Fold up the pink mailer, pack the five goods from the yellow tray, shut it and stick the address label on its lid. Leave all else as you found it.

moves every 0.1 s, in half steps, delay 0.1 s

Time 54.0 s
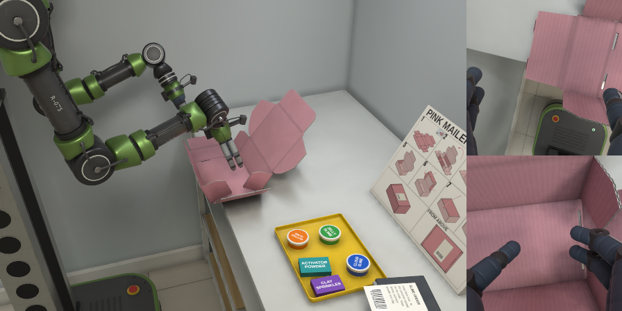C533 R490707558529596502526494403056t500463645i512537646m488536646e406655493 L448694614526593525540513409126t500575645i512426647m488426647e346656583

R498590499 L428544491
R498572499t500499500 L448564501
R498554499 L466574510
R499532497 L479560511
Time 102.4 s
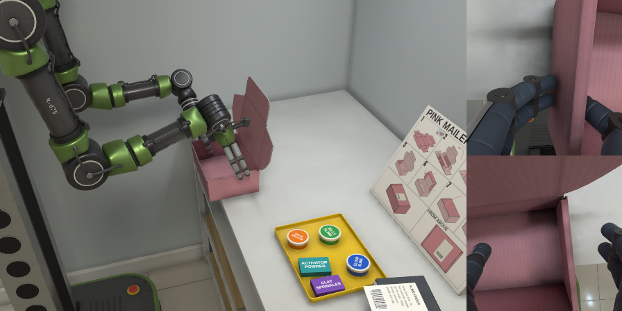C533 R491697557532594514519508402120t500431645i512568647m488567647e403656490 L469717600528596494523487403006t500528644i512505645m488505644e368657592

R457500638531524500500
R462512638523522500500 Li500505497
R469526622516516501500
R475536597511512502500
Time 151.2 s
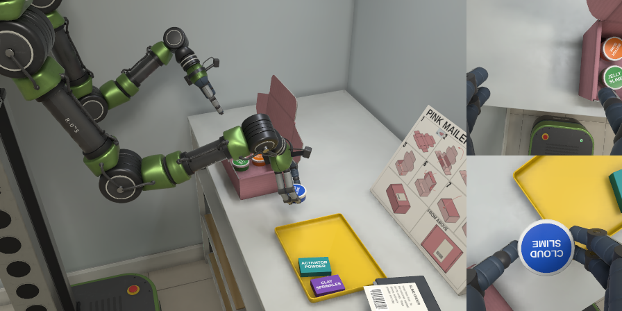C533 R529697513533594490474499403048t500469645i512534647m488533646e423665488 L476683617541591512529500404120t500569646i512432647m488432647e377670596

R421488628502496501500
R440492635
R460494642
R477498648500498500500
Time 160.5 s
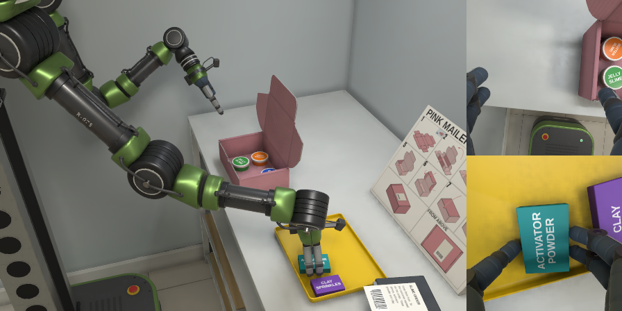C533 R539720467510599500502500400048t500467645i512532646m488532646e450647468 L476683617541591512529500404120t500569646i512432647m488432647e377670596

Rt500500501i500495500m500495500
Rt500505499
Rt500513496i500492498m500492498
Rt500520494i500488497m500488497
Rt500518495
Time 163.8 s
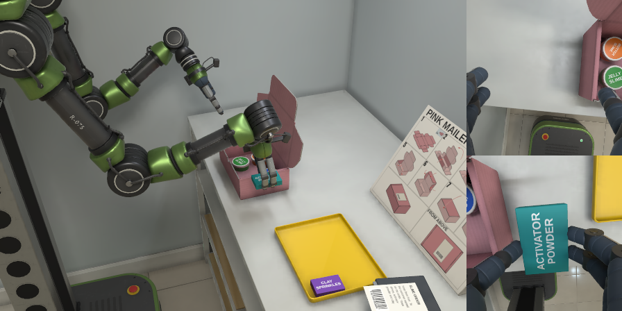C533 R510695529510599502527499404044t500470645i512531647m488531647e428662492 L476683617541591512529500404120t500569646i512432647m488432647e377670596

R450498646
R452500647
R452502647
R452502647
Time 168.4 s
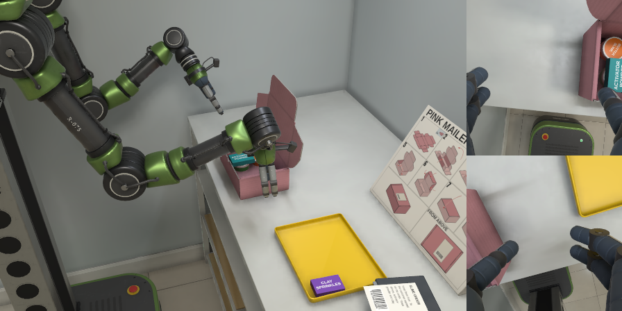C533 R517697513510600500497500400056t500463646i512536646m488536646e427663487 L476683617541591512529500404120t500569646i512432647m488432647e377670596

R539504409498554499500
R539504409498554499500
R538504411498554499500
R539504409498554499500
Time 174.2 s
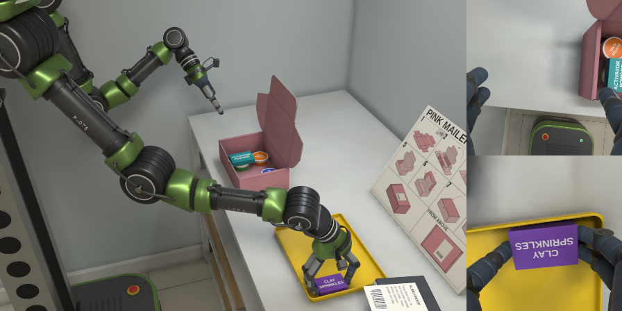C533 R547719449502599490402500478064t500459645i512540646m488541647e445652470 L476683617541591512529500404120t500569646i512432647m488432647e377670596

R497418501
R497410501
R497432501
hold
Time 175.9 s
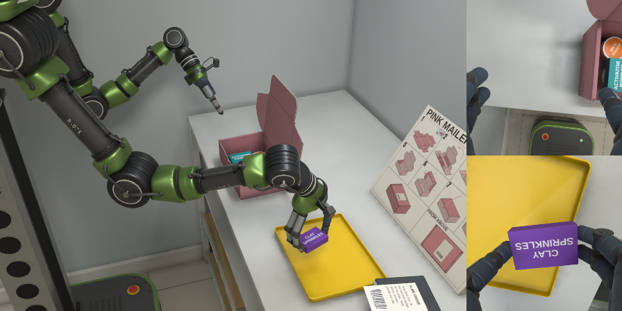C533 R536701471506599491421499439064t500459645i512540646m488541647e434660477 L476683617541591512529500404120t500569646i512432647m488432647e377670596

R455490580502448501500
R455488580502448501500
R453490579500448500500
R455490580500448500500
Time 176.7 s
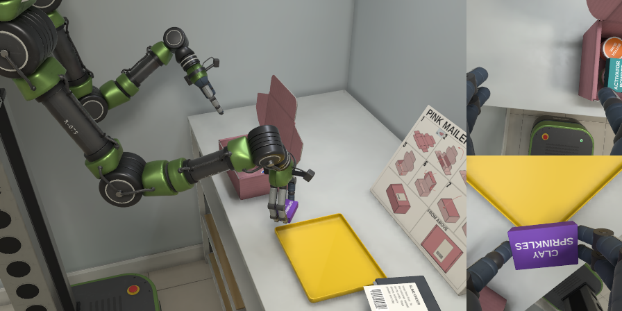C533 R523698496510599496465499406064t500459645i512540646m488541647e427663482 L476683617541591512529500404120t500569646i512432647m488432647e377670596

R453490579502448501500
R453490579502448501500
R455490580500448500500
R455490580499448502500
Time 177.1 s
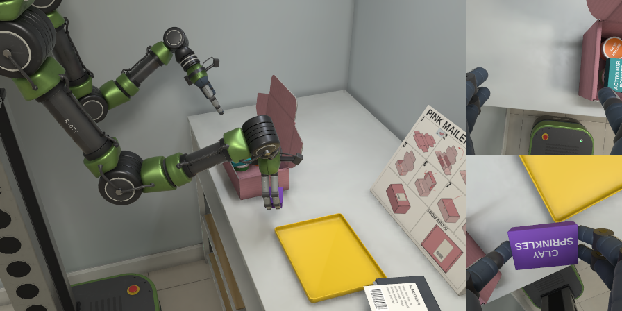C533 R516697509511599499492500400064t500459645i512540646m488541647e426664485 L476683617541591512529500404120t500569646i512432647m488432647e377670596

R455490585499448502500
R452490597502452501500
R448492611502456501500
R448494623502468501500
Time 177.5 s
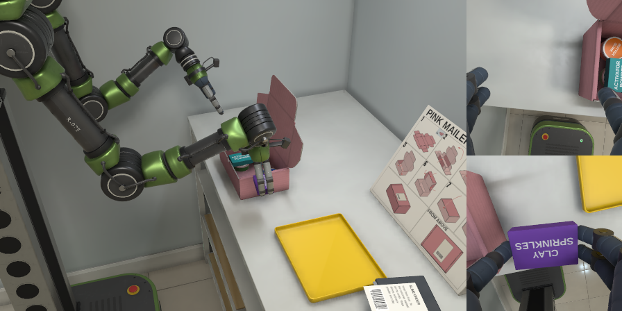C533 R509695525510599502521499402064t500459645i512540646m488541647e425664489 L476683617541591512529500404120t500569646i512432647m488432647e377670596

R449498633502478501500
R453500638
R456506637
R459522623500498500500
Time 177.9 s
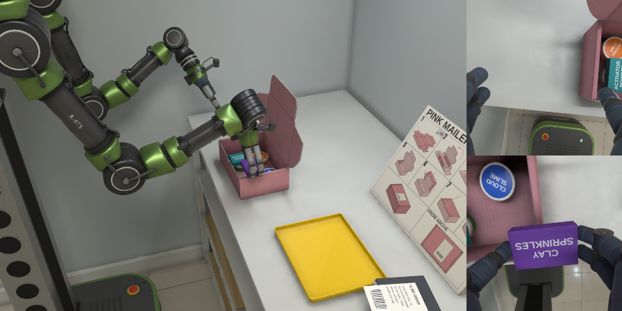C533 R503696544510599502528499404064t500459645i512540646m488541647e424663496 L476683617541591512529500404120t500569646i512432647m488432647e377670596

R466546601
R476574565
R486596534
R493602512
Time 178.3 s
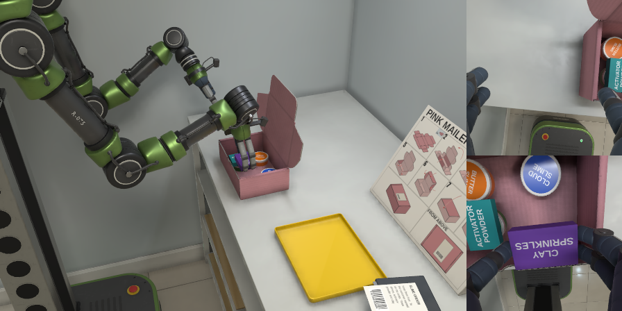C533 R499705557510600502528499404064t500459645i512540646m488541647e422663500 L476683618541591512529500404120t500569646i512432647m488432647e377670596

R496596502
R498576499
R498556499
R498532499
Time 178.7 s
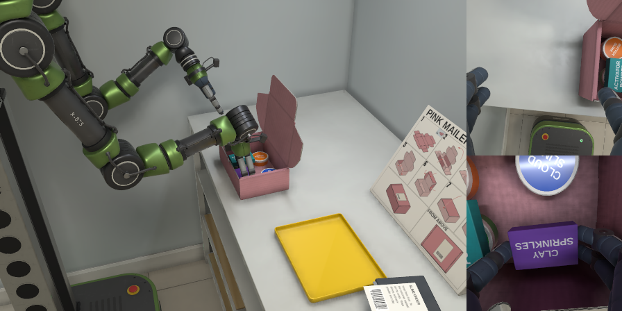C533 R498718557510600502528499404064t500459645i512540646m488541647e421664499 L476683617541591512529500404120t500569646i512432647m488432647e377670596

R497516498
hold
hold
hold
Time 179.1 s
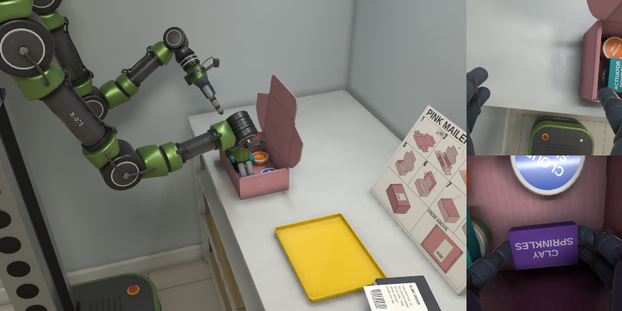C533 R498720557510599502528499404064t500459645i512540646m488540647e421664499 L476683618541591512529500404120t500569646i512432647m488432647e377670596

hold
hold
R499500497
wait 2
R499500497t500509499i500492499m500492499
Rt500501500i500500501m500500501
Rt500499500i500502500m500502500
Rt500498500i500503500m500503500
Rt500497500i500504500m500504500
Rt500497500i500503500m500504500
Rm500504500
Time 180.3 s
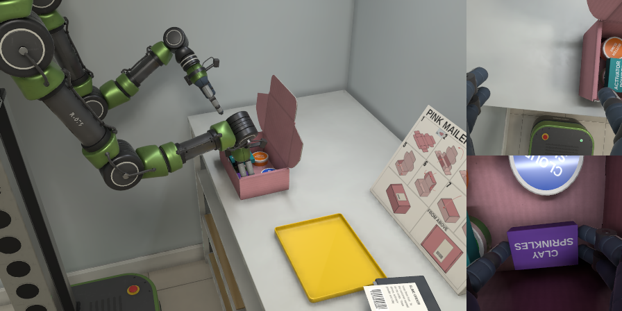C533 R498721557510599502528499404072t500455645i512544647m488543647e421664499 L476683618541591512529500404120t500569646i512432647m488432647e377670596

Rm500504500
Rm500504500
hold
R498484499
R498454499m500503500
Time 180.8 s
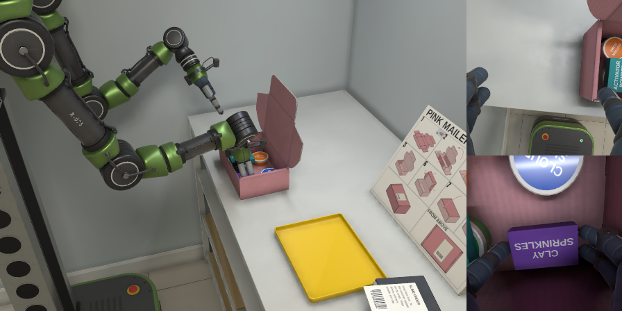C533 R498720557510599502528499404075t500454645i512545647m488546647e421664499 L476683618541591512529500404120t500569646i512432647m488432647e377670596

R498418499
R498388499
R499378490501502494500m500499500
R500382474503504483500m500498500
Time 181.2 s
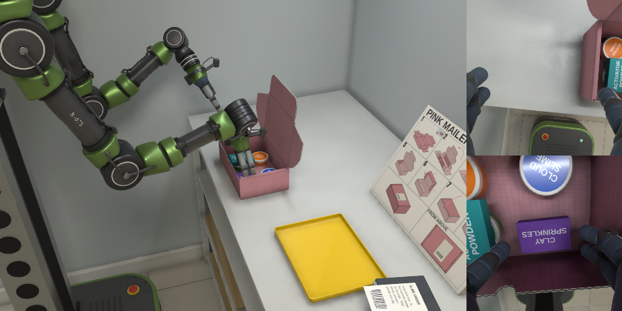C533 R498706557511599503528500404075t500454645i512545647m488548647e422664499 L476683617541591512529500404120t500569646i512432647m488432647e377670596

R501400456506506471500
R501420442507508462500m500498500
R500436434508510456500
R503444431508512453500
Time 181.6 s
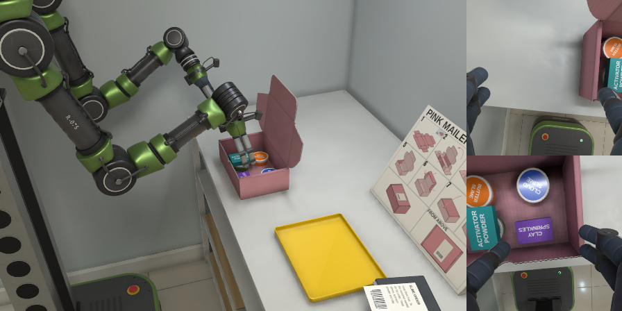C533 R499692550528596505524499403074t500454645i512545647m488546647e414667494 L476683618541591512528500404120t500569646i512432647m488432647e377670596

R504448429509512451500
R503450431509512451500
R502458440506510459500
R501472461503506472500
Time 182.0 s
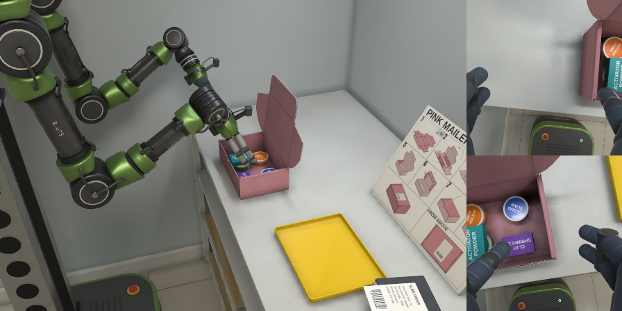C533 R500684539551586507517498402074t500454645i512545647m488546647e402670488 L476683617541591512528500404120t500569646i512432647m488432647e377670596

hold
hold
hold
R498500499500500500500
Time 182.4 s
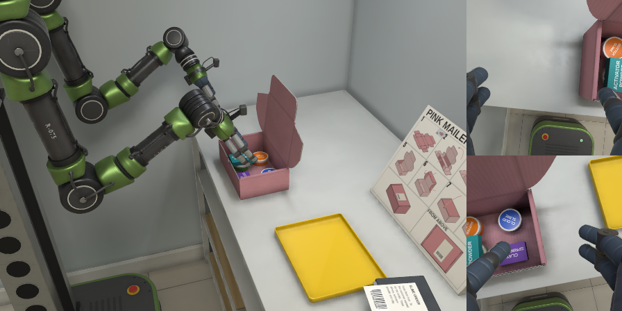C533 R501683537557582507516497401074t500454645i512545647m488546647e399670486 L476683617541591512529500404120t500569646i512432647m488432647e377670596

hold
Rt500496501i500503500m500503500
Rt500481500i500518500m500517500
Rt500463494i500538493m500538493
Rt500456486i500545487m500544487
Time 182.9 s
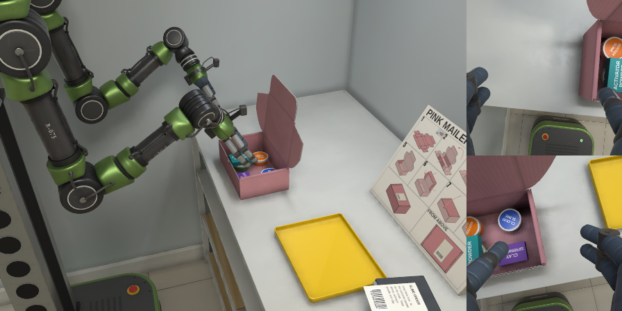C533 R501683537557582507516497401096t500443646i512556647m488556647e398670486 L476683617541591512529500404120t500569646i512432647m488432647e377670596

Rt500463483i500538483m500538483
Rt500477486i500523486m500523486
Ri500511492
hold
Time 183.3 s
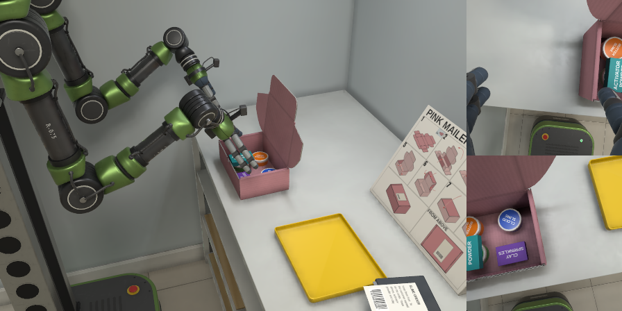C533 R501683537557582507516497401126t500399629i512599631m488599631e399670486 L476683617541591512529500404120t500569646i512432647m488432647e377670596

Rm500503498
R498498508495494497500t500501501i500498501m500498501 L504486493497498501500
R495498523486482492500t500507506i500493505m500493505 L515464479492498498500
R495498539481472486500t500503502i500498502m500498502 L524440465488496497500
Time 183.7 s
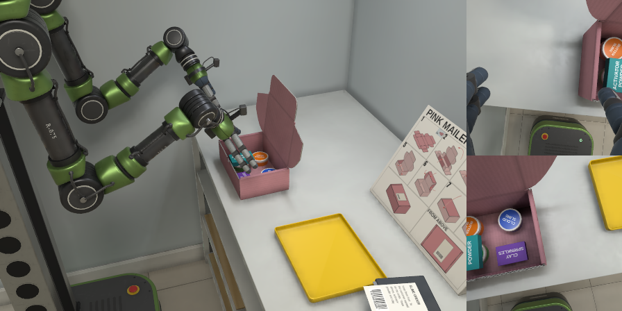C533 R501683538557582507519495402126t500399629i512599631m488598632e399670487 L476681617541591511529499404120t500569646i512432647m488432647e378669596

R493496550476464483500t500510507i500493505m500493505 L531426458486496496500
R494496552472460480500t500498498i500499501m500500499 L533420454486494496500
R492496554471460482500t500504503i500493504m500495503 L534418453486494496500
R492498554469460481500t500496497i500503498m500505497 L536420454486494496500
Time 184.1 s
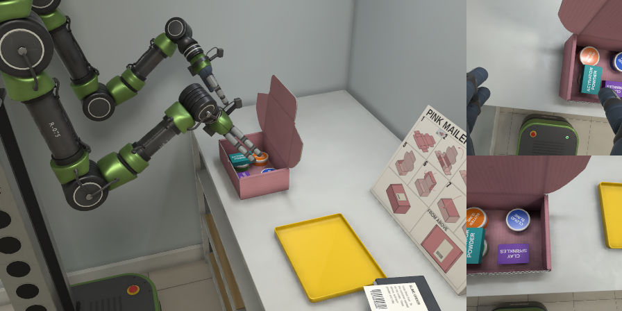C533 R500682546564577507536479409126t500403632i512595634m488594634e401670489 L481670610542591506532492406120t500569646i512432647m488432647e385668598

R492496554471460482500 L541420457486494496500
R492496554472460480500m500504497 L549424459487496499500
R492496554472460480500 L555428464486496501500
R494498552471460482500i500501499 L563434466487496502500
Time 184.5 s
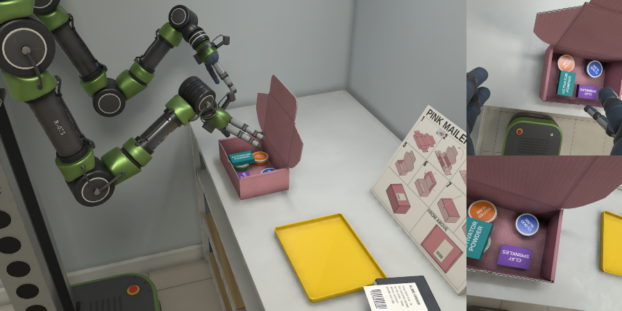C533 R500682556570571510553459426126t500401630i512598632m488598632e404669492 L490657603542591500535484408120t500569646i512432647m488432647e395665600

R494496552469460481500 L570440470488496504500
R494496552469460481500 L577446474490496505500
R492496554471460482500 L583452480490498508500
R494496552471460482500 L588460484492498509500
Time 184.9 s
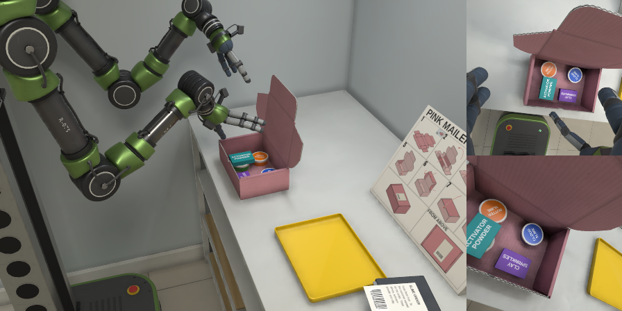C533 R499681564574566515562442446126t500401630i512598631m488598631e406668496 L502649599539592495537480409120t500569646i512432647m488432647e408658601

R495498551471460482500 L591468486492498509500
R501500548470460484500 L593478487494498510500
R509504543468460487500 L594488488493498512500
R523510535466462491500 L587502488494500513500
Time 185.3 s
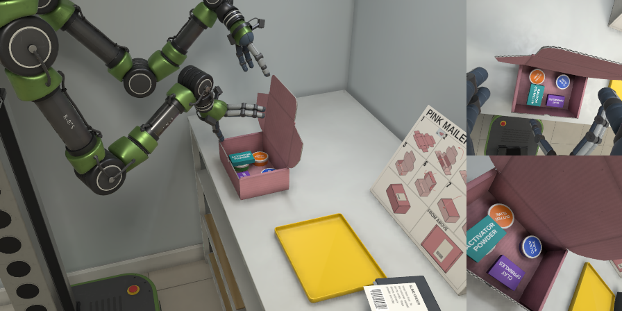C533 R499682571576562520565431467126t500401630i512598631m488598631e409667500 L515646597534594493539479410120t500569646i512432647m488432647e421649602

R538516526463464496500 L575518490495500511500
R543528517466468498500 L556532490498500508500
R538542511472476499500 L538544488499500506500
R521548504481484500500 L519548488
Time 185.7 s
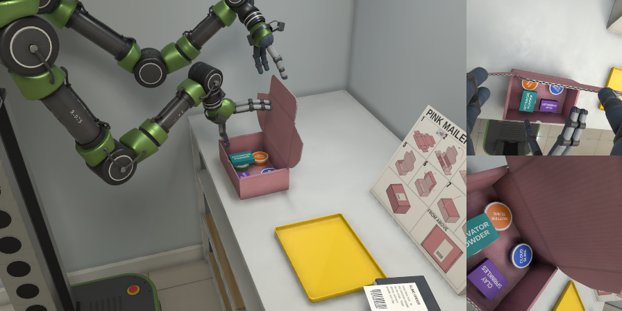C533 R506686575573565521567426492126t500401630i512598631m488598631e416664506 L525650596528596490540479411120t500569646i512432647m488432647e428643602

R504544498 L503554488
R491532495 L495546490
L494530494
L496514495
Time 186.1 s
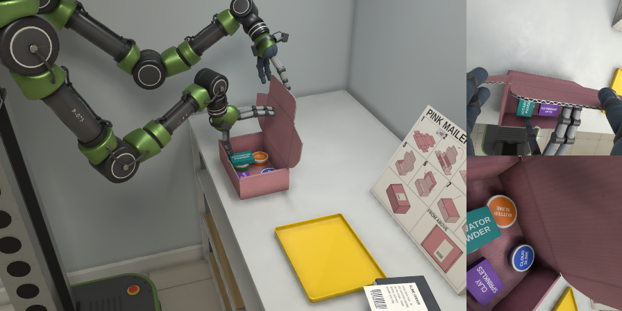C533 R506692574573566521567426498126t500401630i512598631m488598631e415664506 L526657594527596490540480411120t500569646i512432647m488432647e426645601

hold
L498502499
R498500499
hold
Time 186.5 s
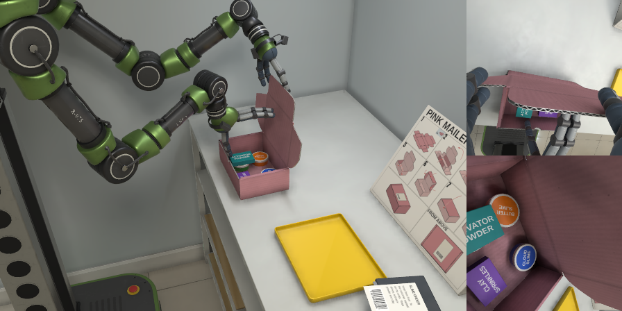C533 R506692574572566521567426498126t500401630i512598631m488598631e415664506 L526658594527596490540480411120t500569646i512432647m488432647e426645601

L489498495
L471496489
L456496484
L445494483
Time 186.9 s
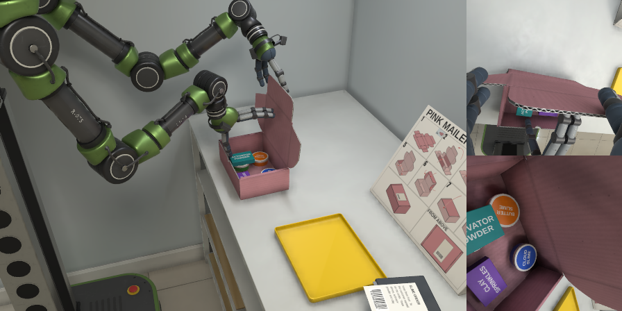C533 R506692574572566521567426498126t500401630i512598631m488598631e415664506 L522658593528596491540480411120t500569646i512432647m488432647e424647601

L441496482
L441498482
L442504480
L442512480t500499500
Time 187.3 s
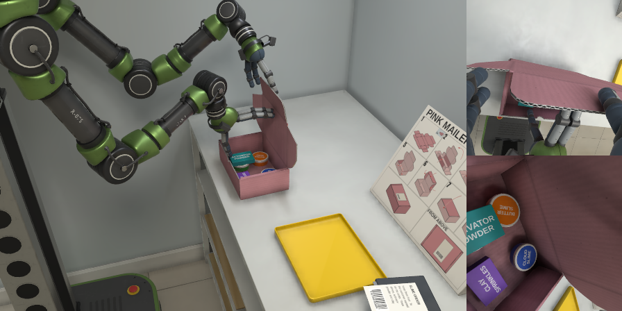C533 R505692574573565521567426498126t500401630i512598632m488598631e415665506 L513658590528596491541479411120t500570646i512432647m488432647e418652599

Ri500499500m500498501 L443520481
Rt500504502i500497502m500495503 L446528481
R504496500498500508500t500507505i500495504m500494505 L460532485
R510492504496500514500t500499499i500501499m500502499 L479534492
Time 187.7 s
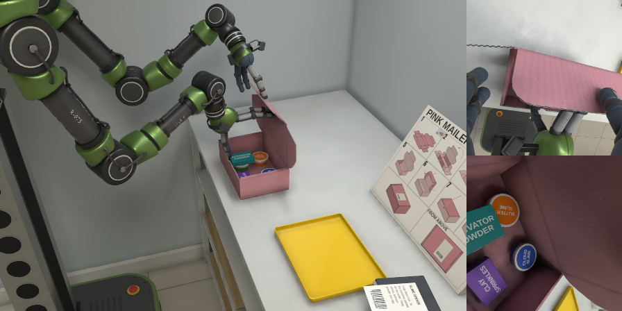C533 R505692574573565521566425498126t500405632i512597632m488594634e414665505 L507661588528596491541479411120t500570645i512432647m488432647e411657597

R514488504495500520500 L498532499
R517484506493500524500i500502499 L511530502
R501482498499504521500i500502498 L512528503
R470484488510514514500m500501499 L509528501t500497501
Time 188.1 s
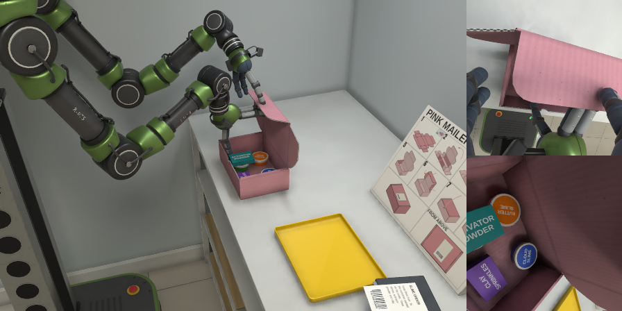C533 R507690575567571519573432499126t500401630i512597632m488597632e419662509 L507666589528596490541479411121t500570645i512432647m488432647e410658597

R439486477522522506500i500503498 L503528499
R417490470529528502500i500503498 L501530498
R425486449530526497500 L501534498
R456478414528522489500i500503497 L507536500t500496502
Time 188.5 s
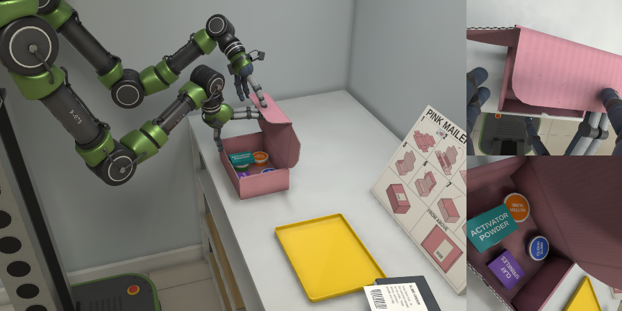C533 R497689571568571520573435481126t500401630i512596633m488598631e411666502 L508669589529595489540478411122t500571645i512432647m488432647e409658598

R486472381522516483500i500505497 L515538502t500495502
R503468361520512479500i500508494 L521538504
R509468353518508478500i500503498 L525530506t500494502
R510466351516508477500i500499501 L525526509
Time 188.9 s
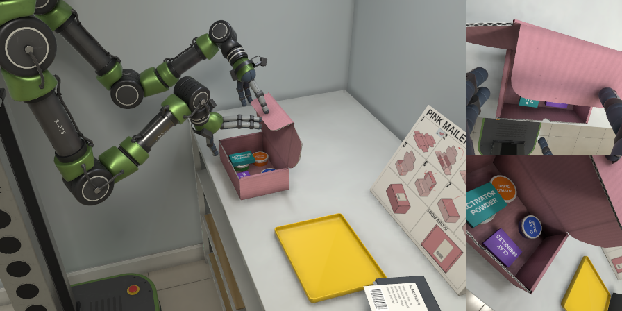C533 R496684552575562522565431468126t500401630i512600630m488598631e399670489 L511674589528595489540478411120t500569646i512432647m488432647e409658598

R507470375514508481500i500498501 L521520508t500496501
R504480418508506486500
L507510504
hold
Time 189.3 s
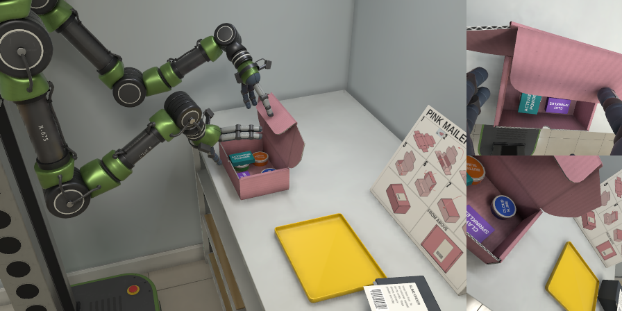C533 R497680536581554524559428462126t500401630i512598632m488598631e390671483 L513676590528595489540478411119t500569646i512432647m488432647e411657598

hold
hold
hold
Rt500507505i500493505m500493505
Rt500512508i500487508m500487508
